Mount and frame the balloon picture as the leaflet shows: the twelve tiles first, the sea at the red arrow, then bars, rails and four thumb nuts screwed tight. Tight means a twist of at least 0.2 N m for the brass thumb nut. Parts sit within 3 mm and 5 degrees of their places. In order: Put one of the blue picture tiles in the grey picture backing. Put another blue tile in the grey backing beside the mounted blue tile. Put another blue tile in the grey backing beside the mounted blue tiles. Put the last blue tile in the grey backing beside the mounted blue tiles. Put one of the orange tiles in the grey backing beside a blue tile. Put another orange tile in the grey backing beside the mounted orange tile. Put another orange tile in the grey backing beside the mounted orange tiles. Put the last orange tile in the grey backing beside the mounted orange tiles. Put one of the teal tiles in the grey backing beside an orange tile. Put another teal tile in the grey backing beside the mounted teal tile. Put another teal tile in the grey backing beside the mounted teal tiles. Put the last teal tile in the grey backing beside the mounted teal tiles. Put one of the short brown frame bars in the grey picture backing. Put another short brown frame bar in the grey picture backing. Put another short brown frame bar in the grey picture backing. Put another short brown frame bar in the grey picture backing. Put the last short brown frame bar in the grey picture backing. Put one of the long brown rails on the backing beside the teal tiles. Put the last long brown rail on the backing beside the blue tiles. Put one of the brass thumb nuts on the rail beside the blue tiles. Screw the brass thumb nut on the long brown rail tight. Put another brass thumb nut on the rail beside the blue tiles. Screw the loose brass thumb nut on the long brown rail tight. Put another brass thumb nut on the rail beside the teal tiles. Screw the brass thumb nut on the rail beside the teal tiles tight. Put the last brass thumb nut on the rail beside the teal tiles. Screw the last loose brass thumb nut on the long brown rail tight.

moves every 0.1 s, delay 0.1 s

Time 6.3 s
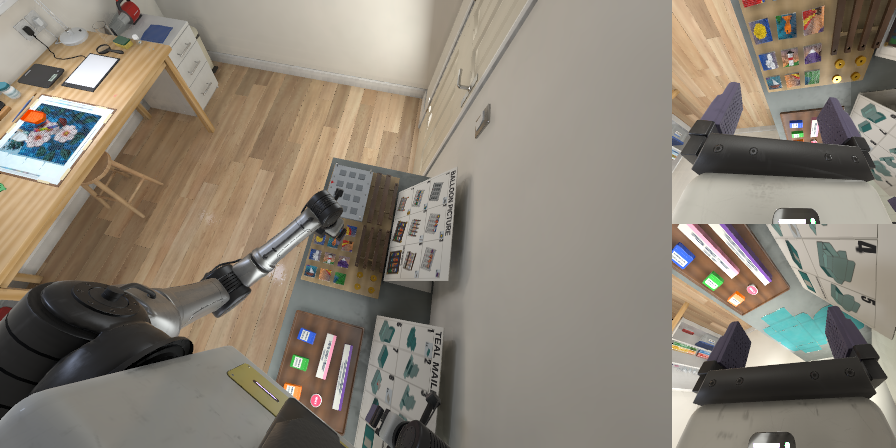C569 R532683190482598488575506435094e488635133 L501694322500600500580500440094e436658274

B568529420
B565532421
B560534424
B554535428
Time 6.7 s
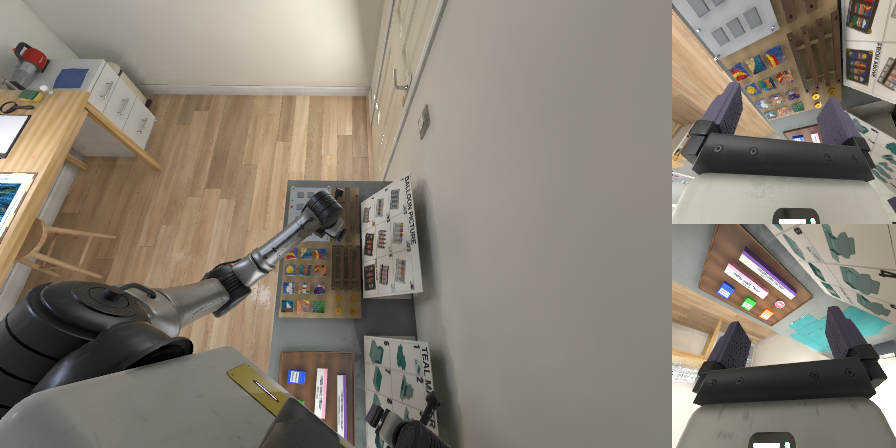C568 R532681192482598488576506435094e487634135 L500693324500600500580500440094e435656276

B548535433
B541533440
B533530448
B526526456
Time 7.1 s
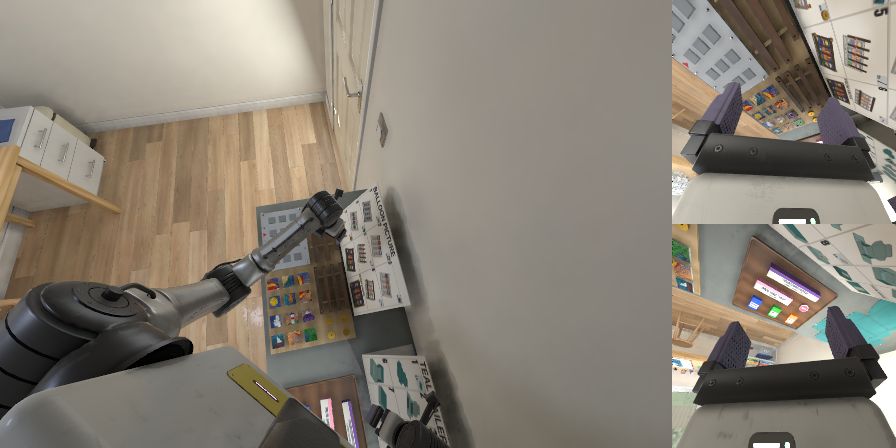C568 R528682196482598488578506437094e486635137 L493694327500600500582500443094e429658276

B520521465
B515515475
B508509485
hold
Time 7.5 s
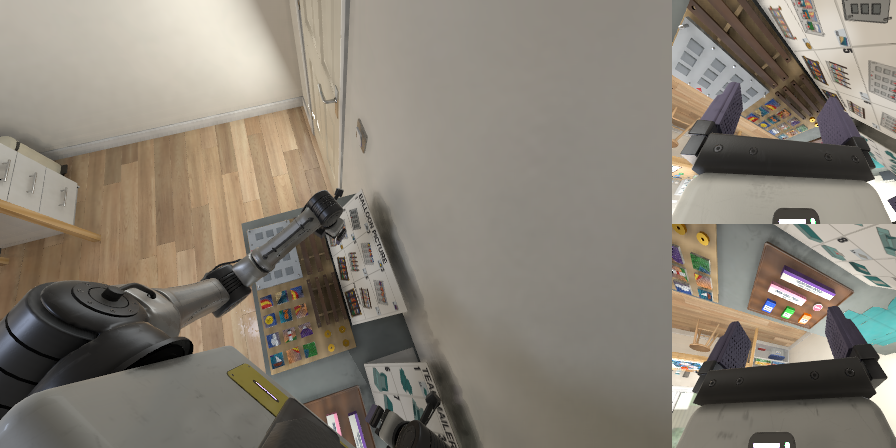C568 R530680193483598487578506438094e487633134 L493692323500600500582500443094e430656272

hold
hold
hold
hold
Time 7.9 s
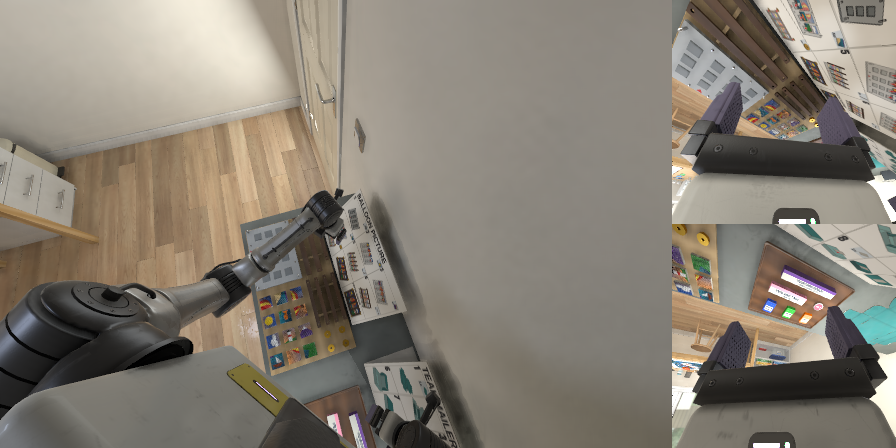C568 R530680192483598487579506438094e488633133 L492692322500600500583500444094e429656271

hold
hold
R500504500e500504500 L500504500e500504500
R500512500e500512500 L500512500e500512500
R500519500e500519500 L500520500e500519500
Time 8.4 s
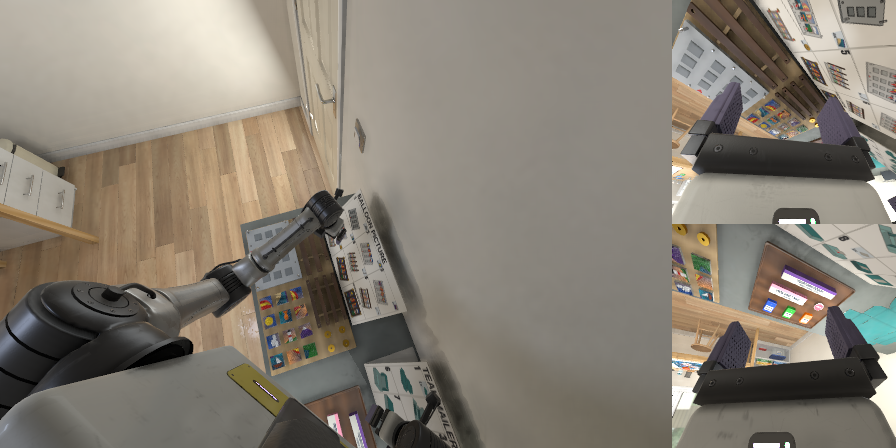C568 R530681192483598487579506438094e488635133 L492693322500600500583500444094e429657271

R500522500e500522500 L500522500e500522500
R500521500e500522500 L500520500e500522500
R500515500e500516500 L500514500e500516500
hold
